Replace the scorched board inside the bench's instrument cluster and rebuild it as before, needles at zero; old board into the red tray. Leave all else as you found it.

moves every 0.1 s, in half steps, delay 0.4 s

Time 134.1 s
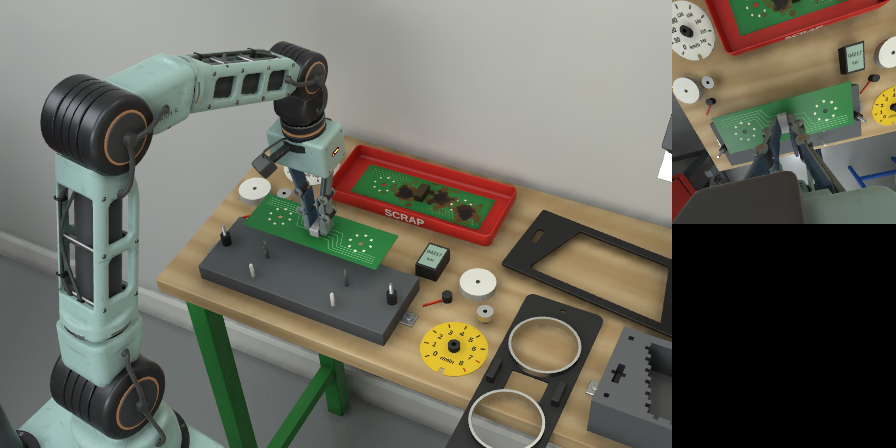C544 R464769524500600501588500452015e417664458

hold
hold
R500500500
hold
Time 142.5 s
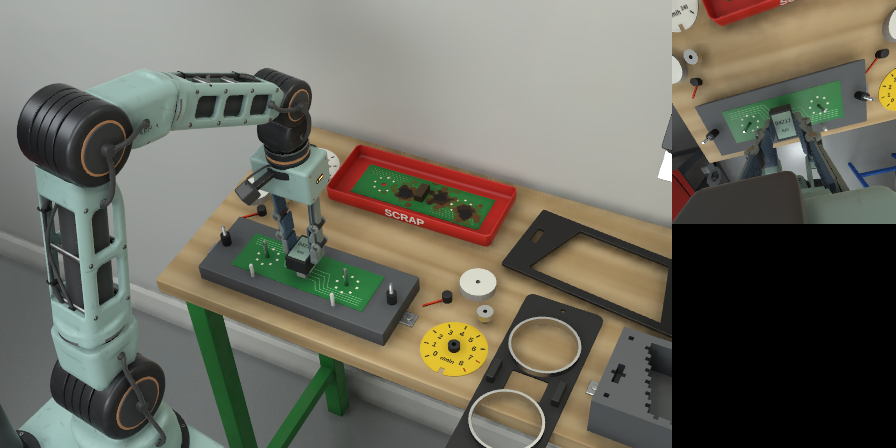C544 R461774519500600500588500452035e415663456

R500514500
R500518500
R500518500
R500512500
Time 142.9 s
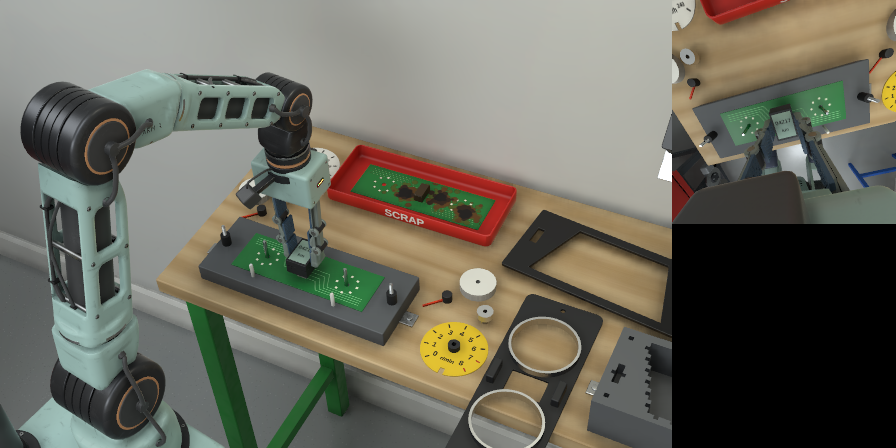C544 R461777519500600500588500452035e416663457

R500506500
hold
hold
R498502500
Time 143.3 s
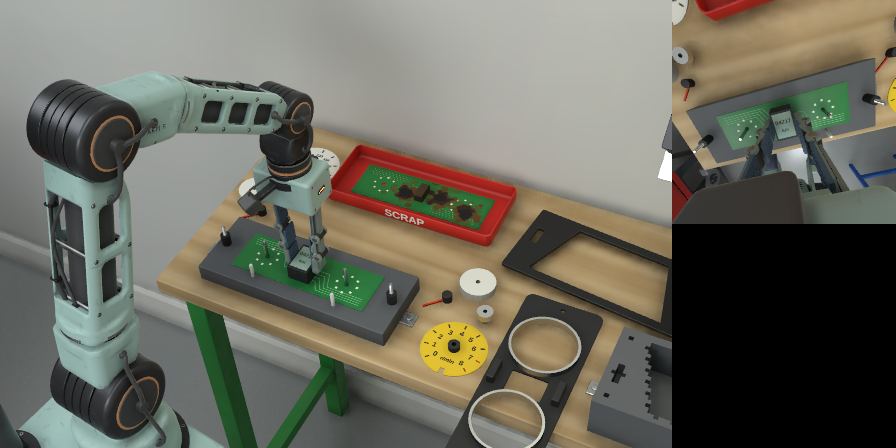C544 R461780519500600499588500452035e417664459

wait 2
R500502500502500500513
hold
R500502500500500500500
R500500500
hold
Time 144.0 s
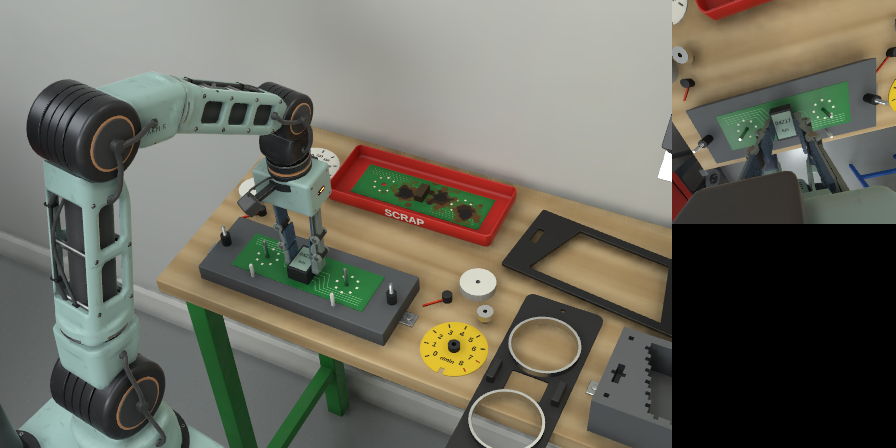C544 R460780519500600500588500452035e417664459

hold
hold
R500482500
R498464504500498500521
R490454519500488500500
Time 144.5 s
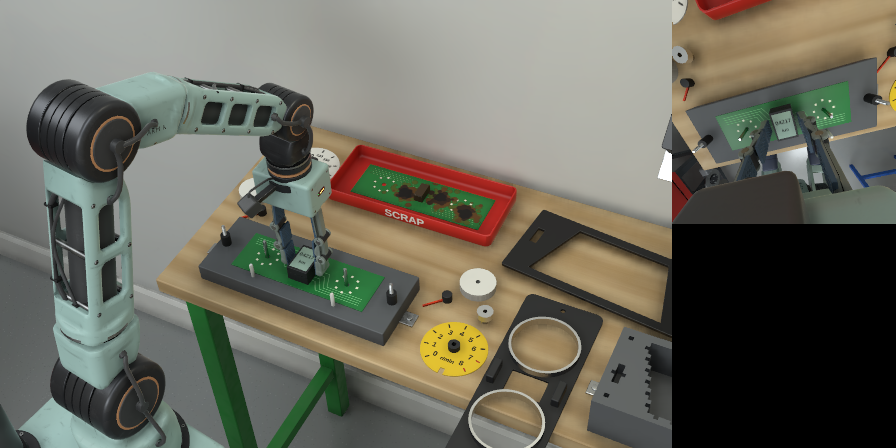C544 R460780519500600500588500452048e417664459

R481458540500476500500
R472470563500470500500
R466486580500468500500
R463500588500468500500
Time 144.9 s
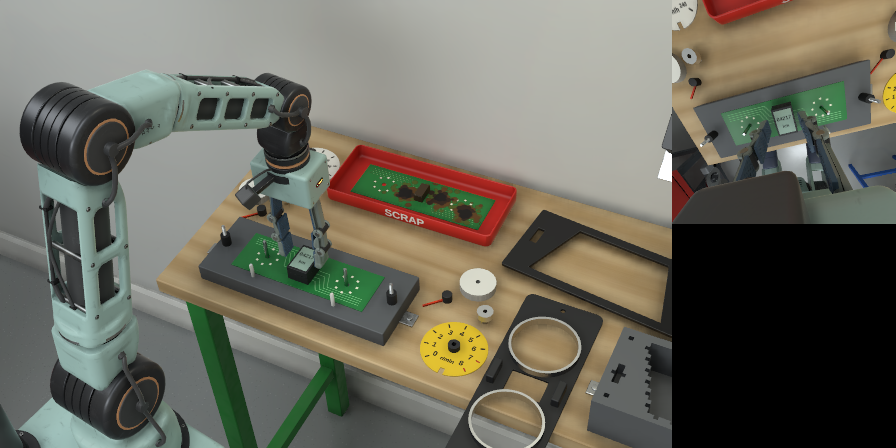C544 R460775520500600500589500454054e416663457

R461508588500468500500
R461514588500468500500
R461518588500470500500
R463524586502470500500
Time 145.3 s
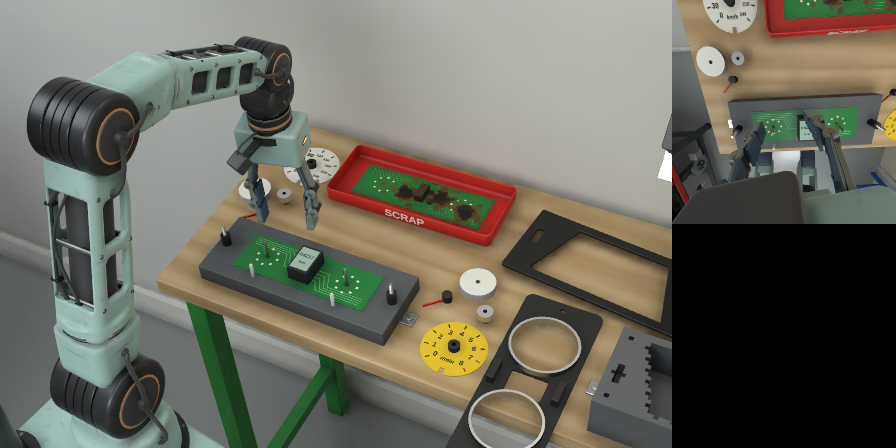C544 R453769535500600500597500475069e416664461

R461530586502470500500
R463536582502468500500
R466542574502468500500
R478540550502476500500
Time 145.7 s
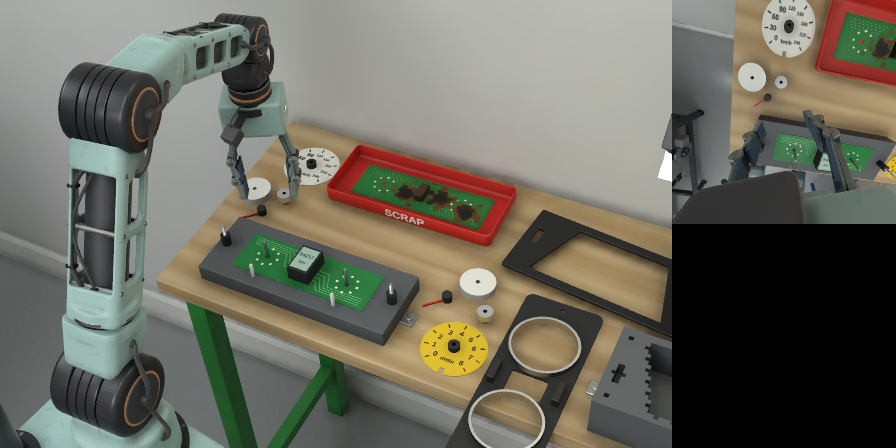C544 R444774556500600499600500502069e421671479

R488536529502482500500
R496522512
R500510502
hold
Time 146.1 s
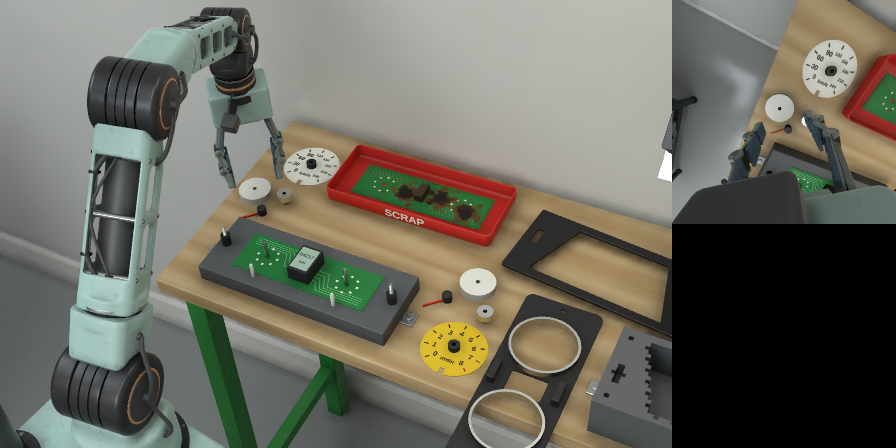C544 R437781571500600499597500522069e423678490

hold
hold
R500514498
R498526498500498500500
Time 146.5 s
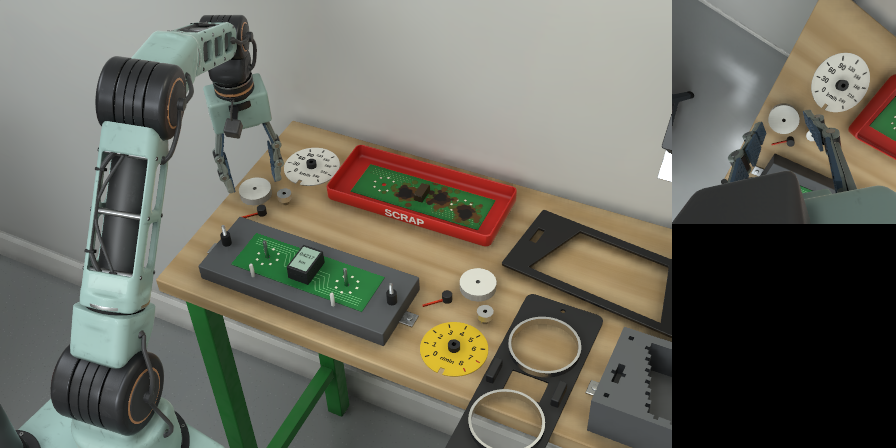C544 R436785573500600500596500528069e423681494

R498524498
R500514498
R500506500
hold
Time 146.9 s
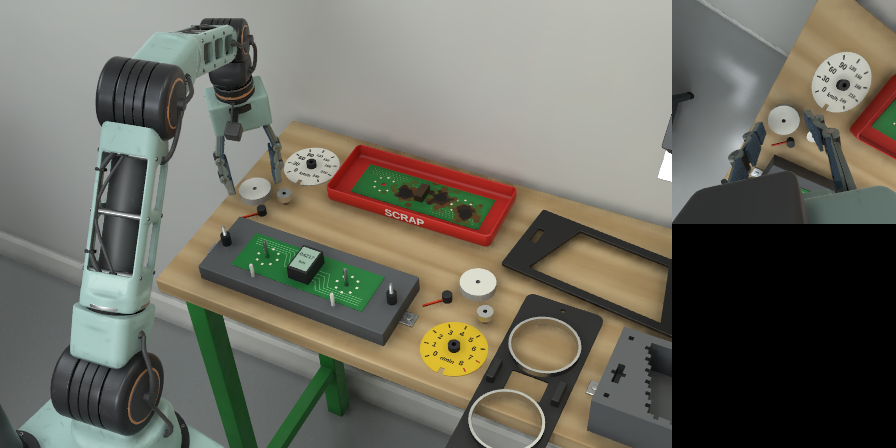C544 R436787573500600500596500528069e424681494

R500500500
R500500500500500500477
hold
hold
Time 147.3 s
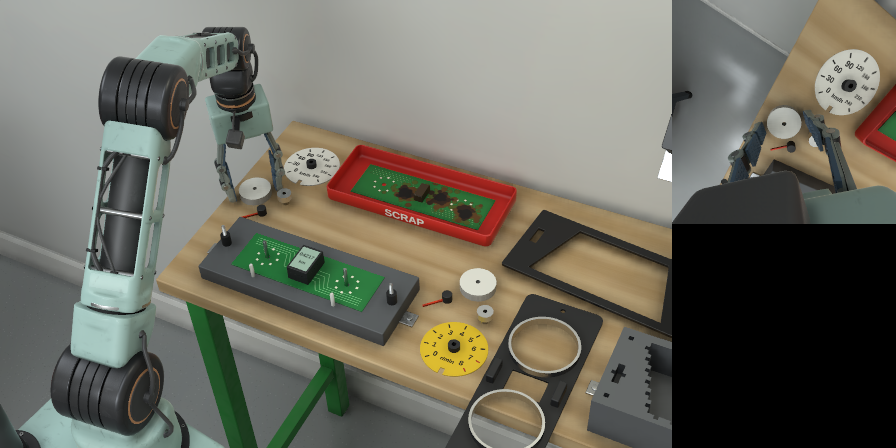C544 R436790573500600500596500529069e424682495

hold
hold
hold
hold
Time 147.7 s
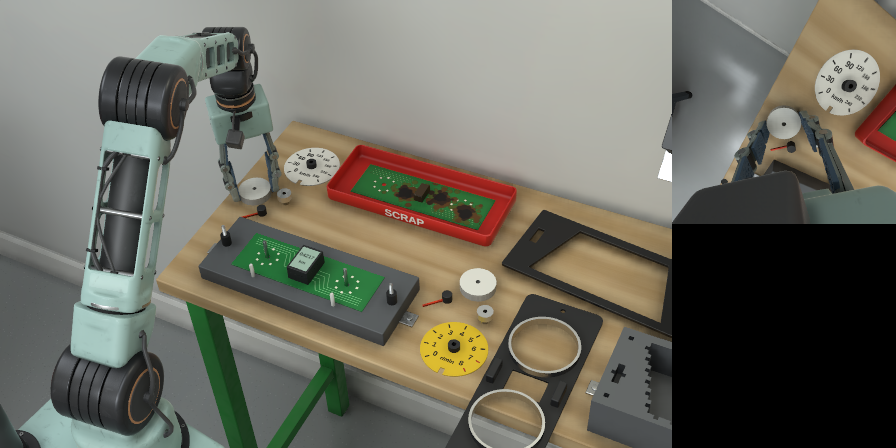C544 R436790573500600500596500529055e424682495

hold
R501482496500506500500
R504462488500512500500
R506444467500522500500
R511440443500530500500
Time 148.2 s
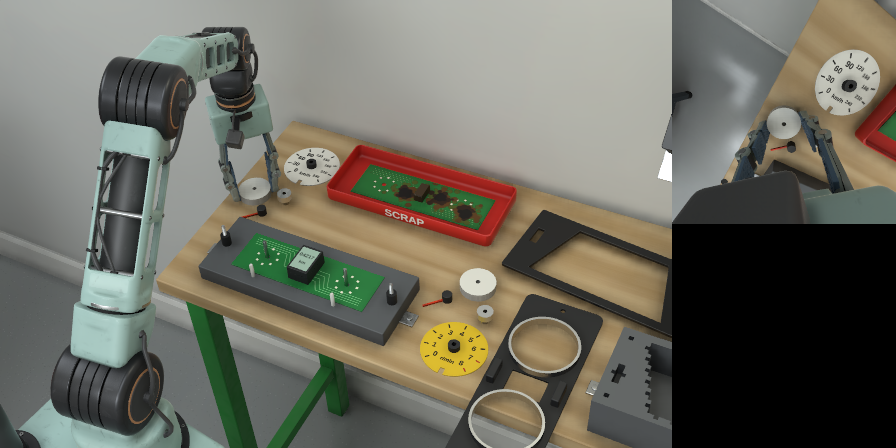C544 R436790573500600500596500529054e424682495

R513444427500534500500
R516454421500536500500
R517464417498536502500
R517470415498536502500
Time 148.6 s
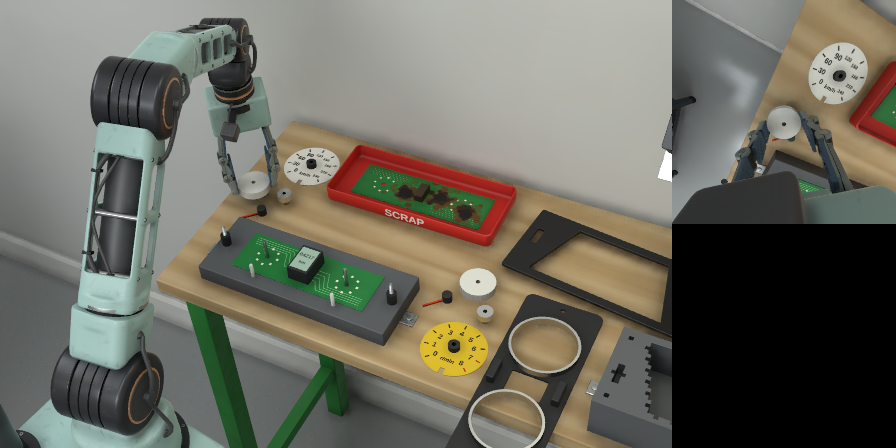C544 R436783570500600500598500519054e422678490

R519478416498536500500
R517484417498534500500
R514492423498536500500
R513498433498534500500
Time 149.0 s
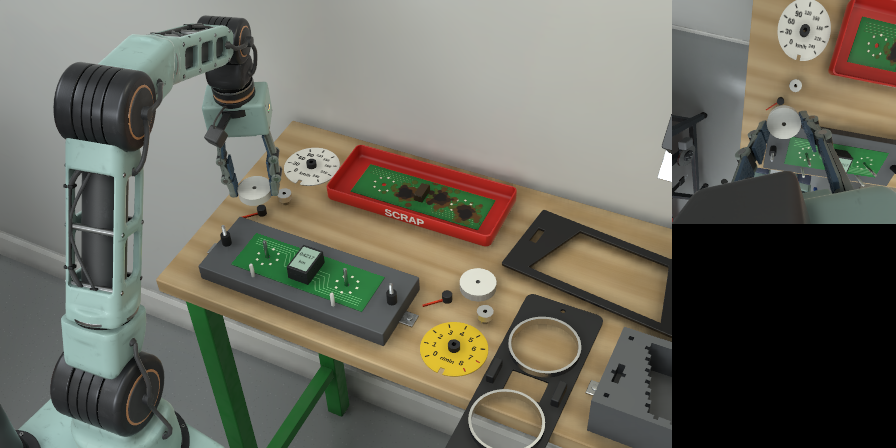C544 R440772553500600501600500493054e418668474

R510506453498528500500
R505512474498518502500
R503512490498510500500
R500508498
